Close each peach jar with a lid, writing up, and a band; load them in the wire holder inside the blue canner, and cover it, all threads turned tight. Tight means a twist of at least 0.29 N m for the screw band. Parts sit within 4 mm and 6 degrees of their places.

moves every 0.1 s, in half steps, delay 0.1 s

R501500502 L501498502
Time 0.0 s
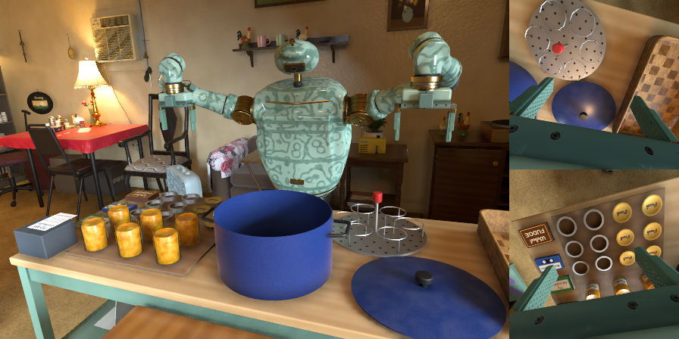C516 R431554569499600501593501464110e415521635 L608552478500600500593500463110e647519535

R516516496500482500500
R539540490500454500500
R562564483500428500500 L500500500
R578580479498410501500
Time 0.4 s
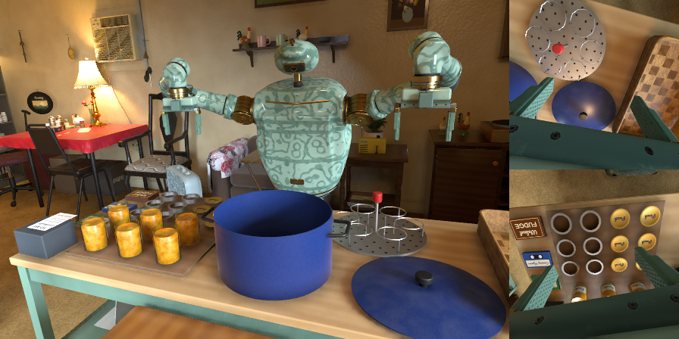C516 R437559567499600501599501486110e414523633 L608552478500600500593500463110e647519535

R584588479498402501500
R586592478500398500500
R585592477499400498500
R586594478499400498500
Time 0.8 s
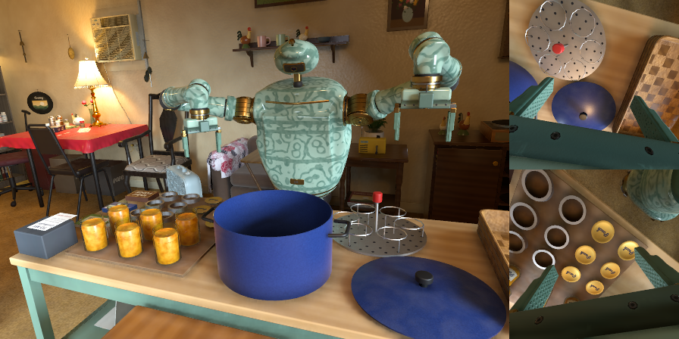C516 R454578563498600501584501554110e413530623 L608552478500600500593500464110e647519535

R586594478499398498500
R584592479499398498500
R578592479499404498500
R566584484497416499470
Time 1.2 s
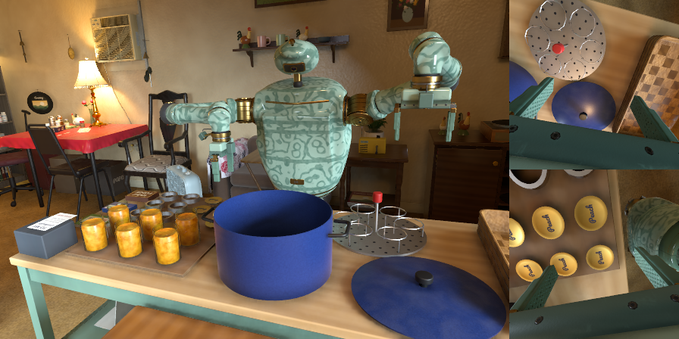C516 R472598558499600501524499597110e416543607 L608552478500600500593500464110e647519535

R549566488497436499500
R529544493498456501500
R514526497500476500500
hold
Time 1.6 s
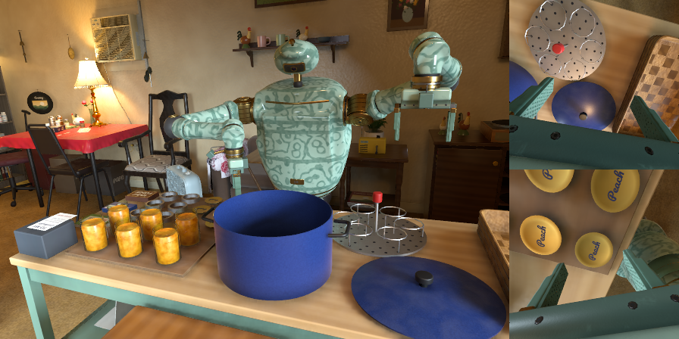C516 R481611556500600500482500598080e421555597 L608552478500600500593500463110e647519535

R500502500500498500500
hold
hold
R499512503
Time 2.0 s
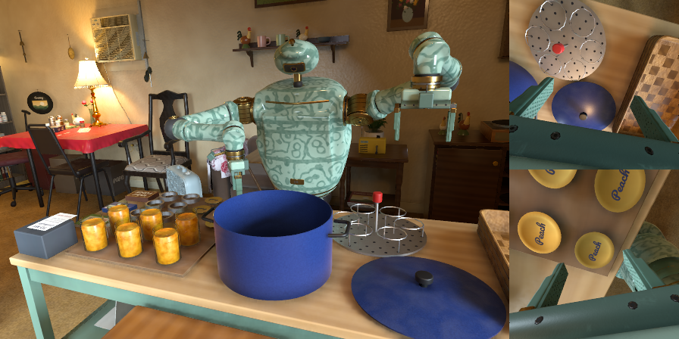C516 R481612555500600500480500598080e422556597 L608552478500600500593500463110e647519535

R497530503
R496538501
R498534501498500501500
R500526500
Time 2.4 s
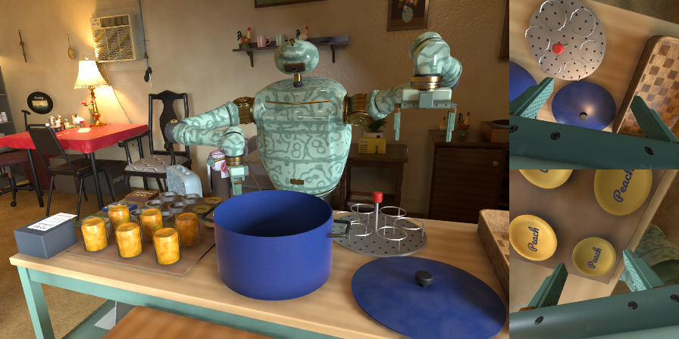C516 R480618555500600500480500598080e422560598 L608552478500600500593500464110e647519535

R501518502
R501512502
R500504500500500500475
R500500500
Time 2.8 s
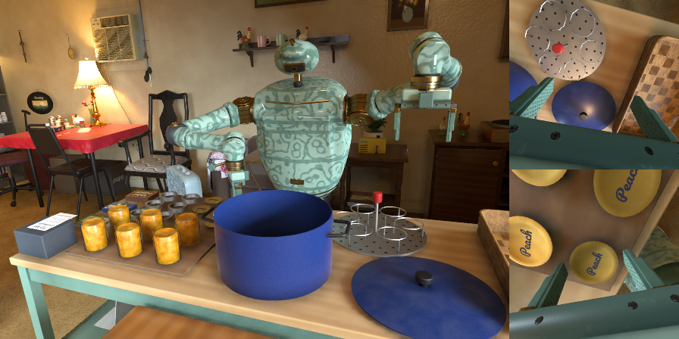C516 R480622556500600500480500598080e422563598 L608552478500600500593500464110e647519535

hold
hold
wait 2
R497474499
R487450494
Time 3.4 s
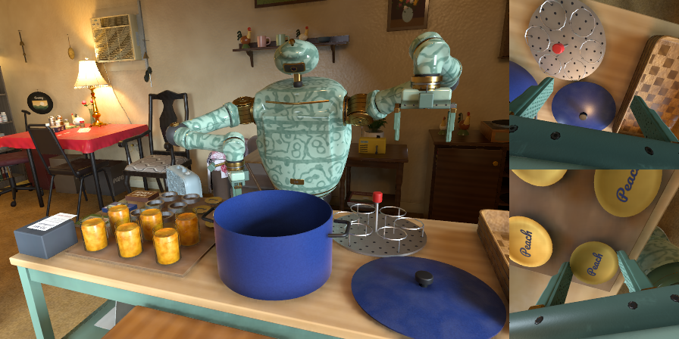C516 R480621556500600500480500598064e422563598 L608552478500600500593500464110e647519535

R456434478500502500500
R422432463
R401436452500502500500
R396446450500502500500
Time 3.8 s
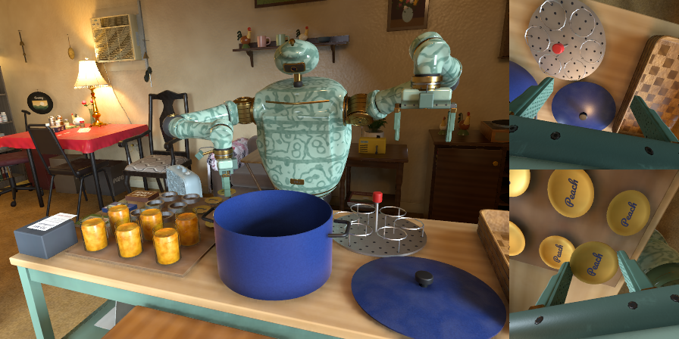C516 R469607550500600500481500598064e419555601 L608552478500600500593500464110e647519535

R393452448
R390456447498502501500
R388458446
R390462447499502503500
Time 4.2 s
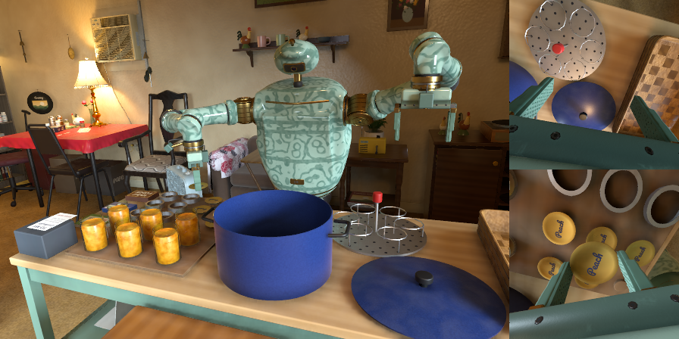C516 R446597538501600500482500598064e417550605 L608552478500600500593500464110e647519535

R401468452
R416474459501502502500
R439480469
R461488481
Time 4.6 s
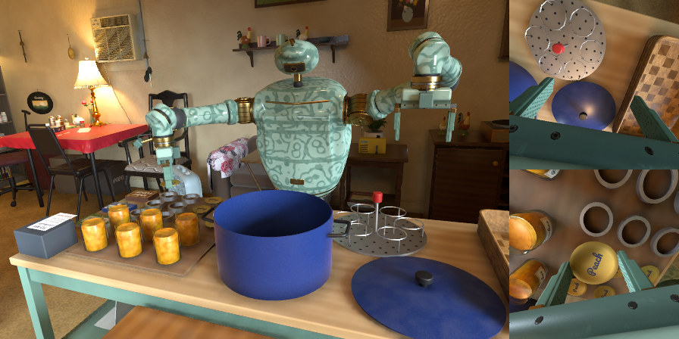C516 R426591528501600500483500599064e419547600 L608552478500600500593500464110e647519535

R482494492
R495498498
hold
hold
hold
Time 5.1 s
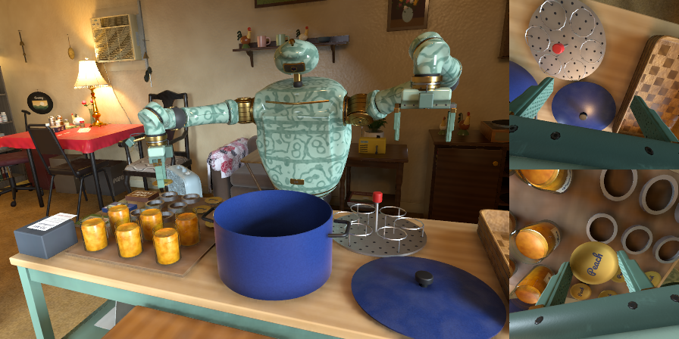C516 R423590526500600500483500599064e421547598 L608552478500600500593500464110e647519535

hold
hold
R501498502
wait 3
B503499501
B506499503
B509498505
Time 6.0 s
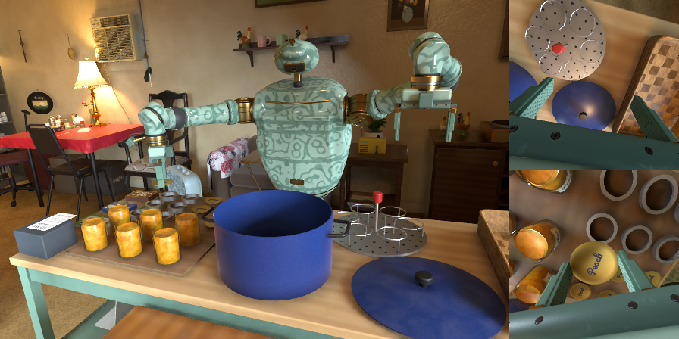C516 R423589526500600500483500599064e420547597 L608552478500600500593500464110e647519535

B511497507
B513496508
B515496509
B518496511
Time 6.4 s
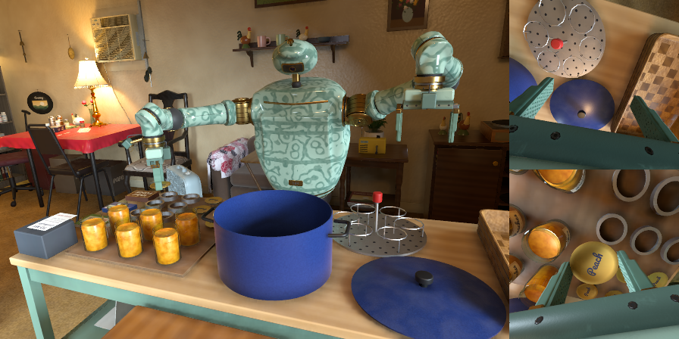C516 R422589519500600500481500598064e418547591 L609552475500600500594500465110e646519533

B520496512
B521495512
B521495512
B522494513
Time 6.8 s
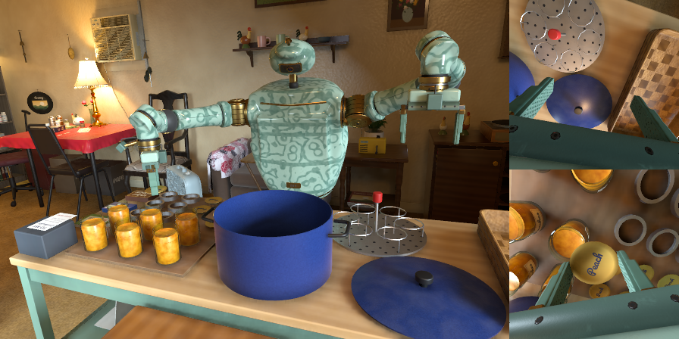C516 R421590508500600500478500598064e415547580 L609553470500600500595500469110e645519529

B522495513
B521495513
B520495512
B520495511
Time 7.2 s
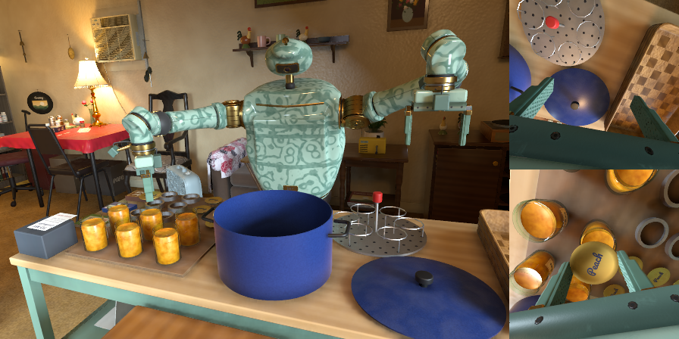C516 R421590495500600500474500597064e412547566 L610553464500600500596500472110e643519525

B518496510
B516496510
B514496508
B512497507
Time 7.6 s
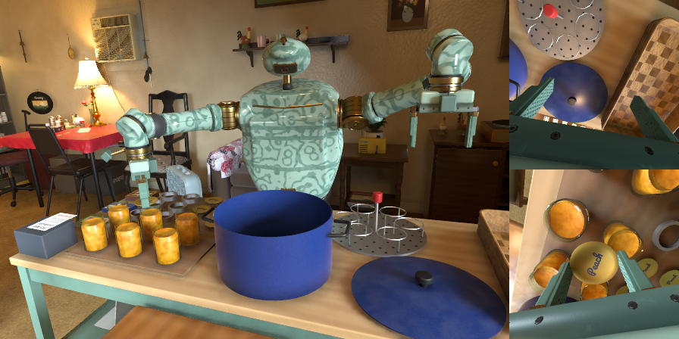C516 R421590484500600500471500596064e410547555 L611553459500600501597500475110e642519521

B509498505
B506499504
hold
hold
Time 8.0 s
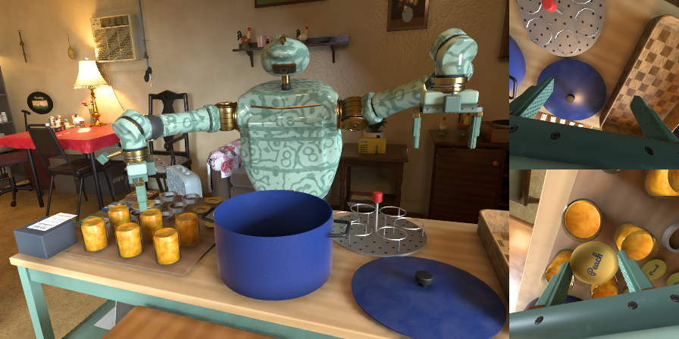C516 R421590479500600500470500595064e409547550 L612553457500600501597500477110e642519519

hold
hold
hold
R497504499
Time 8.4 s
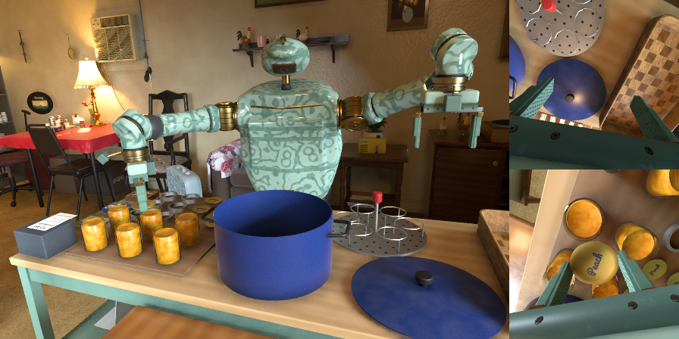C516 R421589479500600500470500595064e409547549 L612552457500600500597500477110e642519519

R496508500
R497510499
R500508500
R500504500
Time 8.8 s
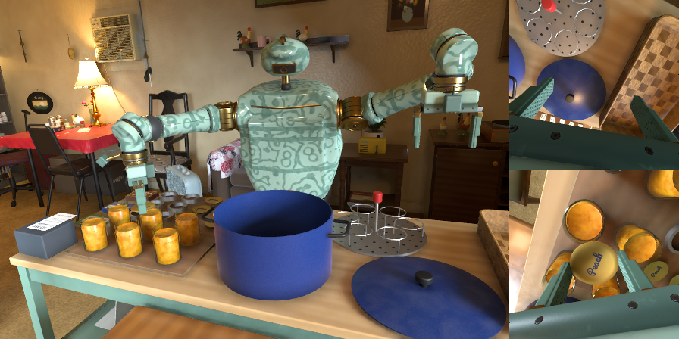C516 R421591478500600500470500595064e409548549 L612552457500600500597500477110e642519519

hold
hold
hold
R476502494
R453506483
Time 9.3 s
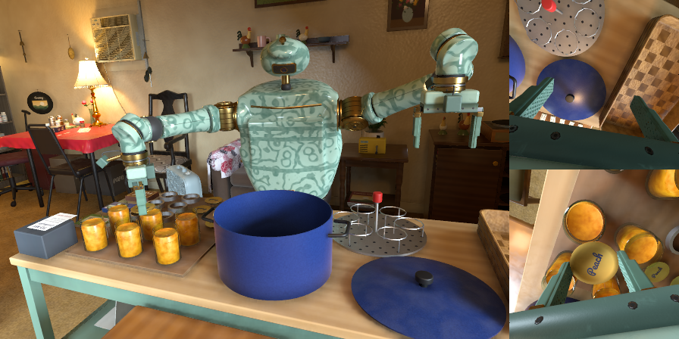C516 R421592478500600500470500595064e409548549 L612552457500600500597500477110e642519519

R445514480
R453522483
R471524492
R489520498
